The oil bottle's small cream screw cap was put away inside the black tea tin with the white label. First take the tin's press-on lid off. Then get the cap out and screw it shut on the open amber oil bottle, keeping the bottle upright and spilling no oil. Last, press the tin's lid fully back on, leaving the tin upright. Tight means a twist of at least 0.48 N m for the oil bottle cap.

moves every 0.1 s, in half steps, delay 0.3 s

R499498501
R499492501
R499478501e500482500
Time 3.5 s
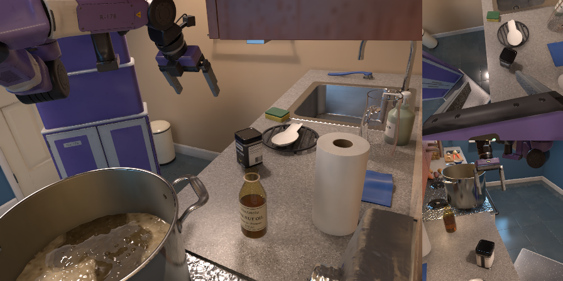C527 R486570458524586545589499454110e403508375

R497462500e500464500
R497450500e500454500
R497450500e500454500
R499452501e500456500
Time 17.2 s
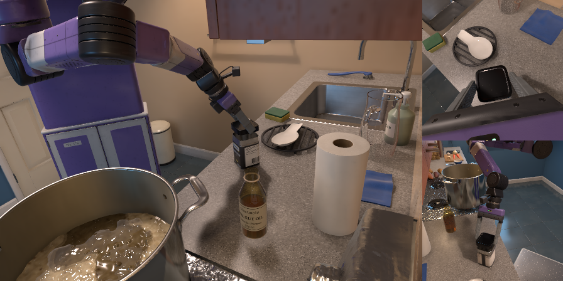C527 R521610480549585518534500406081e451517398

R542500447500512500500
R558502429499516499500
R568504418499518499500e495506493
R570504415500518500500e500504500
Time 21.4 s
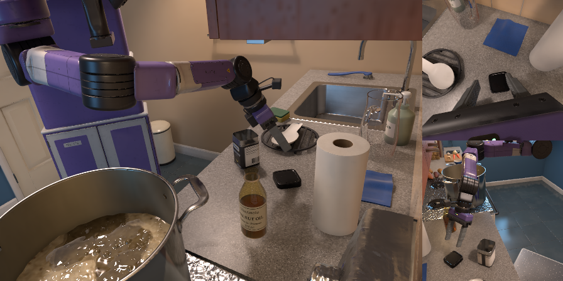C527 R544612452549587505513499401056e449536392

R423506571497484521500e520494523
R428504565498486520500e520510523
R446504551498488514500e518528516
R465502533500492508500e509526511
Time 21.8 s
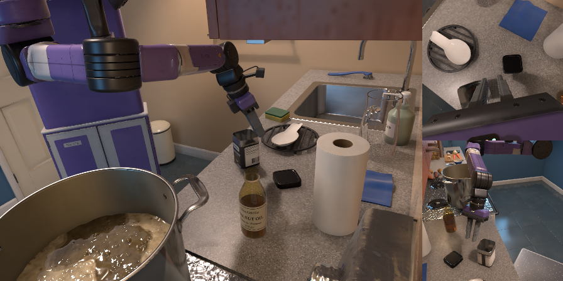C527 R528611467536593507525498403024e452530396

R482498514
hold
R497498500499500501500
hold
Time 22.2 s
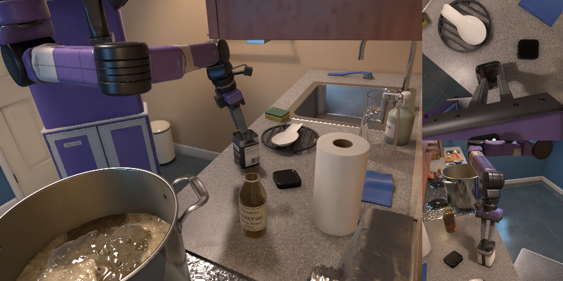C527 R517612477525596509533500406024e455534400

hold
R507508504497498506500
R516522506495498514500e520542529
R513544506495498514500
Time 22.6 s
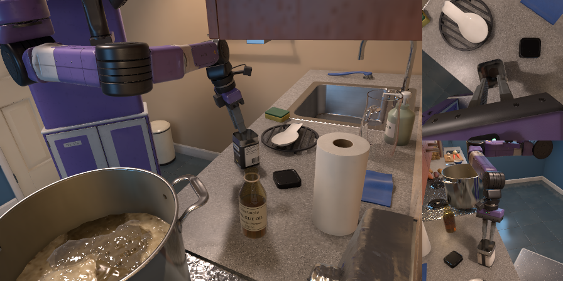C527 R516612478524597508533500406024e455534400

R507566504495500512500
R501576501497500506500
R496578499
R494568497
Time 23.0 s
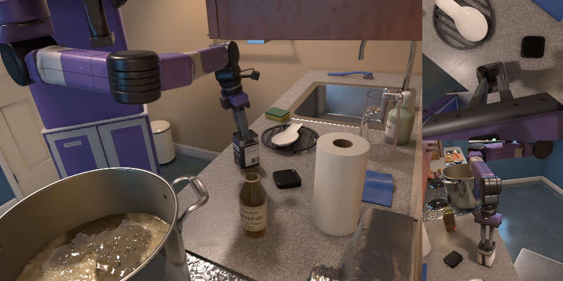C527 R519618479516599506535500406024e459541406

R494554497e497526503
R497536500
R497520500
R497508500
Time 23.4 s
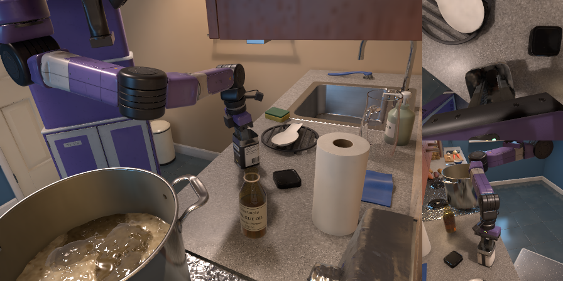C527 R519635479513599505535500406024e459551409

hold
R501500501501500493500
R507498504504500487500
R512498505506500484500
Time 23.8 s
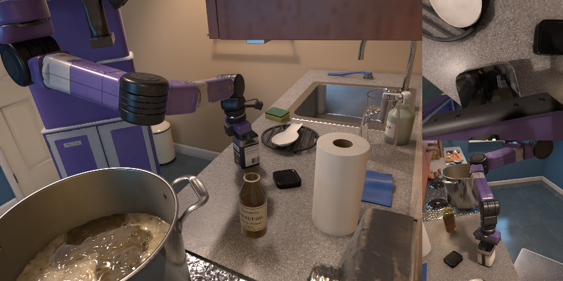C527 R519640479513599505535500406024e459553409

R513498506506500481500
R513498506506500481500
R510496507506500484500
R504490504
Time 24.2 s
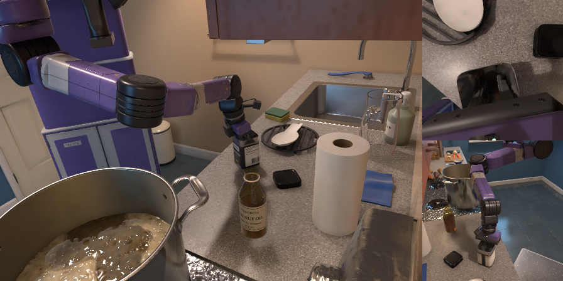C527 R520640479521598508535500406024e457554407

R499484501499500501500
R493486496494500516500
R488494495489500528500
R487498496488500532500
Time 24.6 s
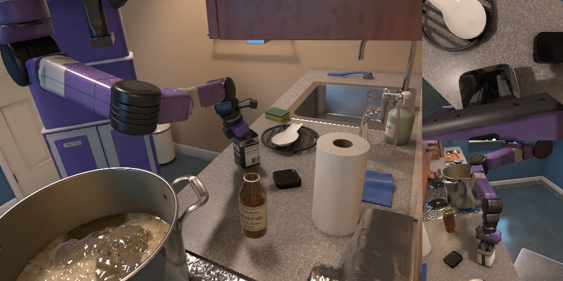C527 R523639480530595511535500406024e455556404

R484498497488500532500
R484498497488500532500e533486556
R484498497489500530500e531490558
R487496496492500527500e524498551
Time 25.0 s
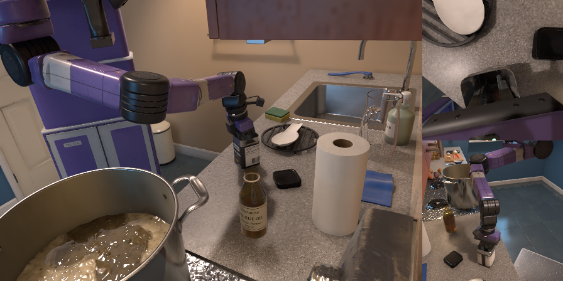C527 R521638479513599505535500406024e460552411

R490496499493500520500e518500543
R493496499496500510500
R496498499497500503511
R499498499
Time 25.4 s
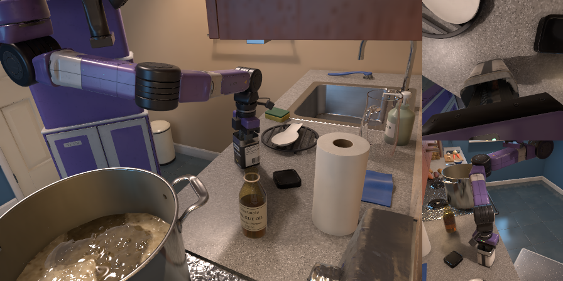C527 R518639478490599497535500406024e466551422

R499498501500500500500
hold
hold
R497504500
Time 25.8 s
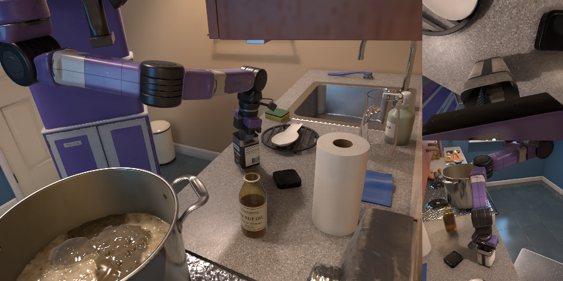C527 R518638478485599494535500406035e467551425

R497512500
R497520500
R497520500501500496500
R500516500502500491500
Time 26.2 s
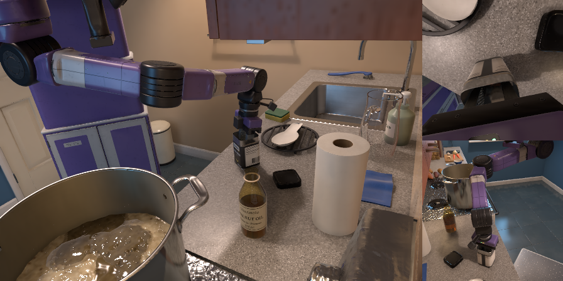C527 R518639478485599495535500406035e467551425

R501510501504500490500
R503504503504500490500
R503500503504500490500
hold
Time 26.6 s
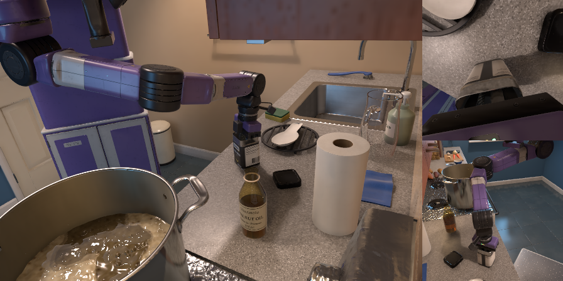C527 R518643478489599496535500406035e466553424

hold
hold
R500496500501500499497
hold
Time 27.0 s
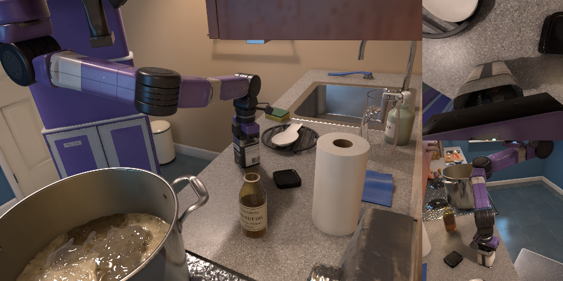C527 R519643479495600498535500406035e465554421

hold
R499498501
hold
hold
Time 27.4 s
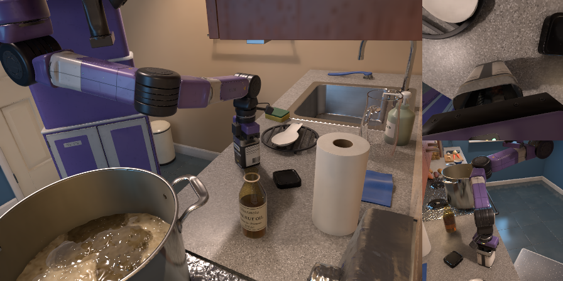C527 R519643479495600499535500406035e465554420

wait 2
R497486500
R497472500499500501500
R497452500e504466496
R497436500e504462493
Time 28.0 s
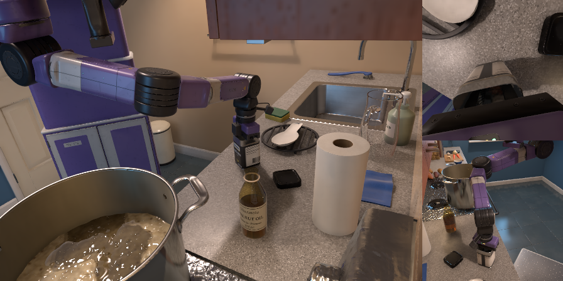C527 R519643479495600499535500406035e465554421

R496422499e498478487
R496416502500500500500e497486489
R497416500e497492492
R499420499e497498495
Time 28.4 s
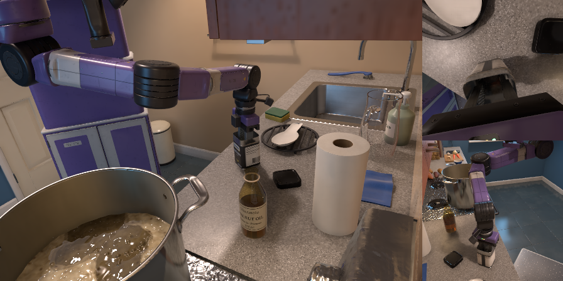C527 R519634479495600498535500406035e465548419

R497438500500500500500e500502500
R497456500e500500500
R499478501e500506503
Re500504503
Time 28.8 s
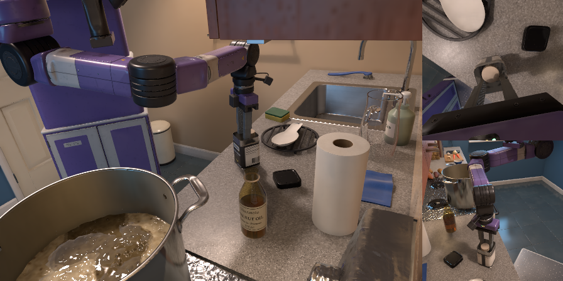C527 R519616479495600498535500406035e464546417

hold
hold
R494494486497506497500
R490492469495514493500
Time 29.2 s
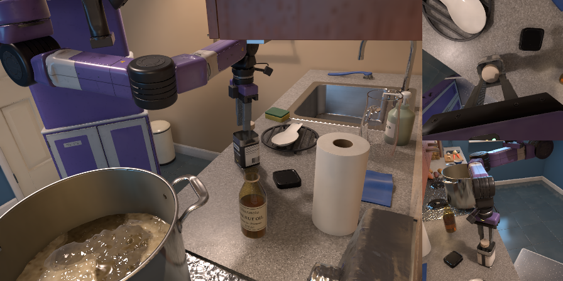C527 R519611479495600498535500406035e464547417

R483488444494524489500
R476484425489534485500
R474482412488540481500
R472482408490542478500e448488426
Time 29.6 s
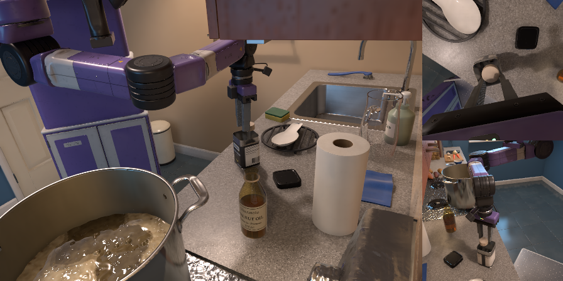C527 R518610475497600497530498405035e463546414

R472480405493542478500
R472478405493542478500
R472480405493542478500
R472480405494540476500
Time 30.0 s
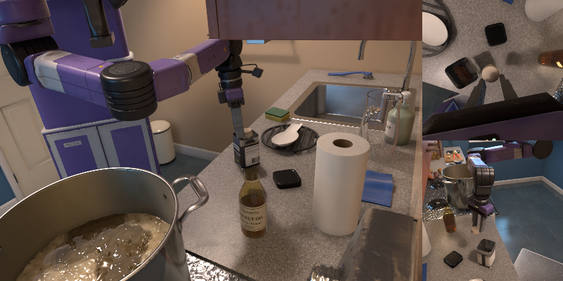C527 R513607457510599489501488401035e453545399

R472480405496540475500
R471480407497540473500
R472480411497538473500
R474480418499534475500
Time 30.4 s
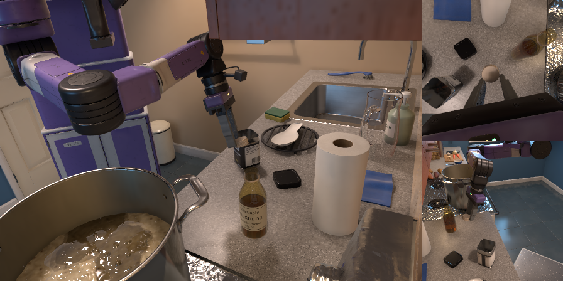C527 R508603436522595480468487406035e439545384

R480486439500524482500e443502471
R488490462501516487500e464502484
R495494482
hold
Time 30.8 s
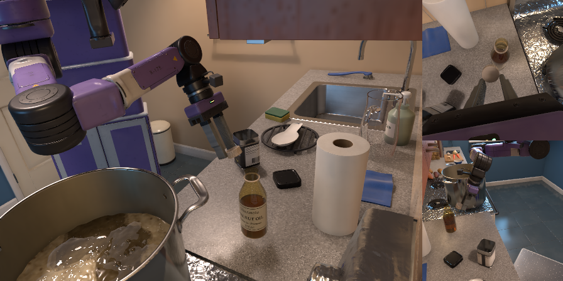C527 R502600416534589471441496420035e423547373

hold
hold
hold
hold
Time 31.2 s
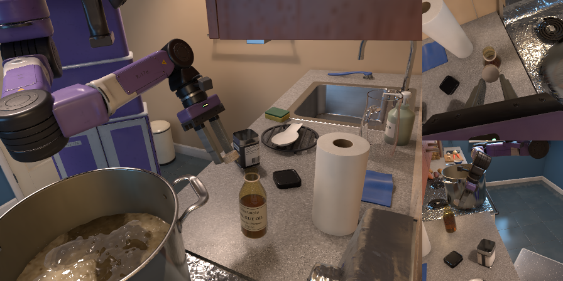C527 R501599411537588469435500424035e417547371

hold
R500496503
hold
hold
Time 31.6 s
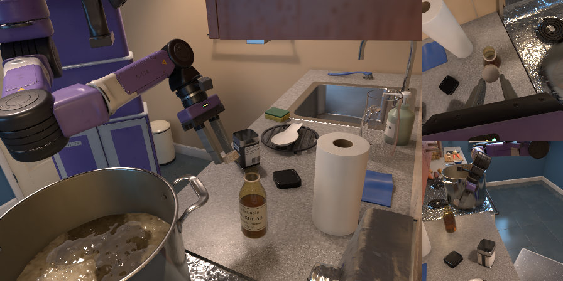C527 R501599411537588469435500424035e418547371

hold
R507498493501500501500
R516498482504500504500
R524498473507500507500
R528498466508500509500
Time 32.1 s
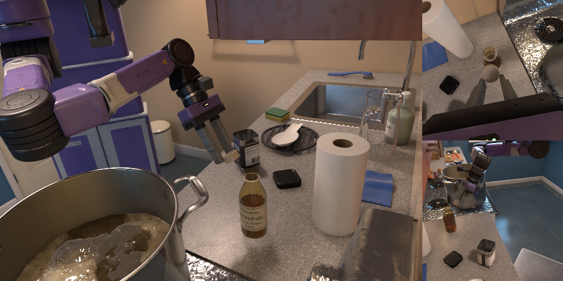C527 R501599411537588469435500424035e418547371

R528498469508500509500
R524498473507500507500
R516498482506500505500
R508498491506500505500
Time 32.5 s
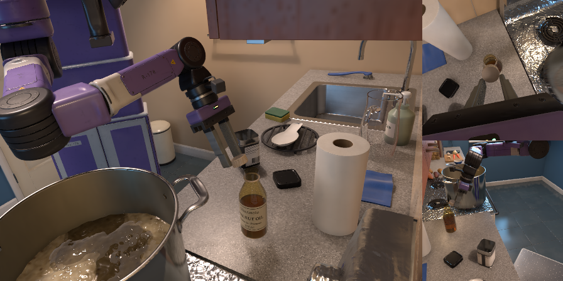C527 R507599405532591473435500424035e419546372

R503498497506500505500
R501500499506500508500
R500502500508500509500
R499502501510500509500
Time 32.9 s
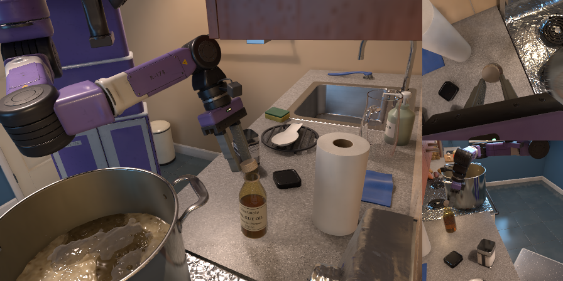C527 R511599401527594478435500424035e421546372

R497502500508500509500
R499500499506500508500
R499498501504500504500
R499498501501500501520
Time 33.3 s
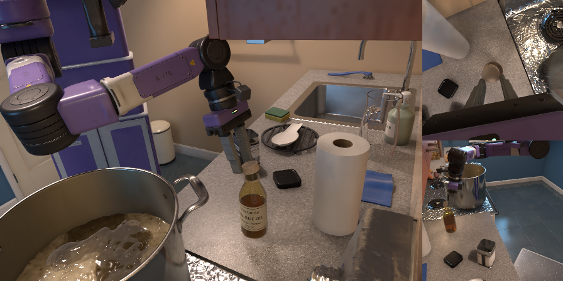C527 R511600401520597484435501424035e423546373

hold
hold
hold
hold
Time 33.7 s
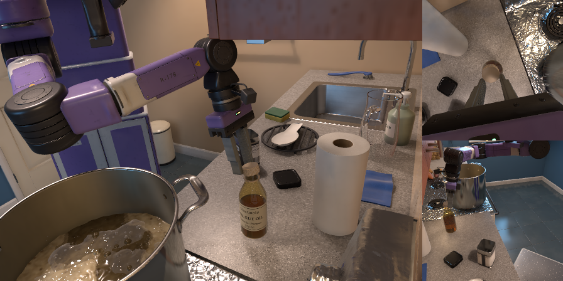C527 R511601401516598487435500424035e424546374

hold
hold
hold
R496496499
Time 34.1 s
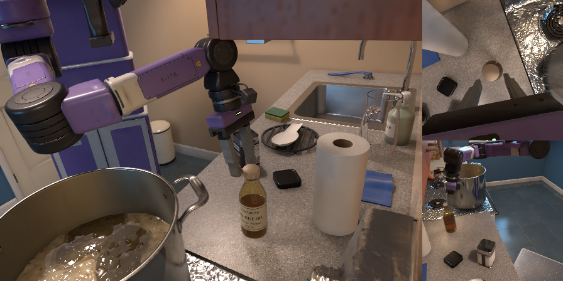C527 R512601401516598486435500424055e424546374

hold
hold
hold
R501498499503492505500
R505500494506480511500
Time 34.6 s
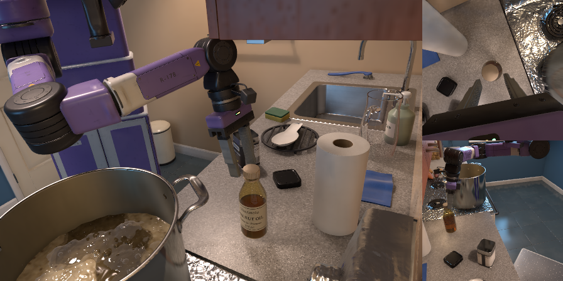C527 R511600400516598486435500424055e424546374

R512502489509468516500
R516502485511460521500
R514502488511464518500
R508500491508474512500
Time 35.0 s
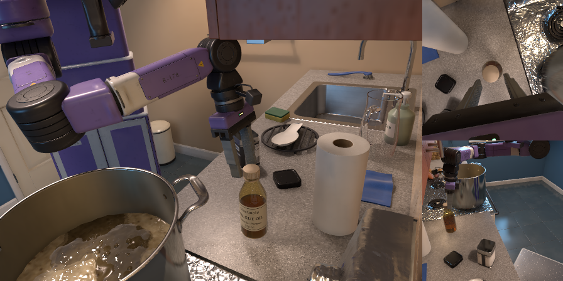C527 R512601400513599490441499419055e425545375

R501498496505486507500
R499496499501496501460
R497496500500500500460
R497496500499500499460
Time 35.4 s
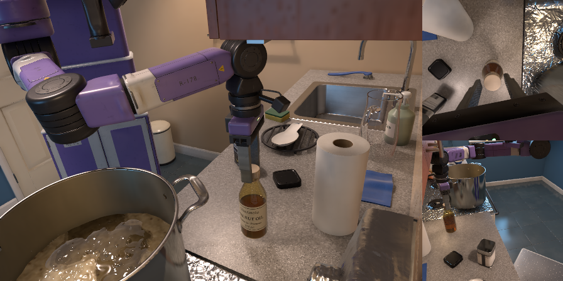C527 R515602397501600499463500407055e432544379

R499496501499500499460
R497496500500500500490
R499496501501500499490
R499496501501500499490
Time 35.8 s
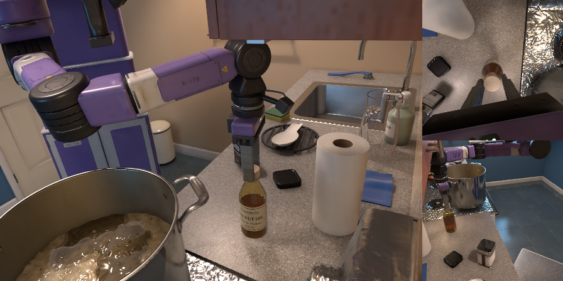C527 R515602397500600500465500406038e433543379

hold
hold
hold
hold
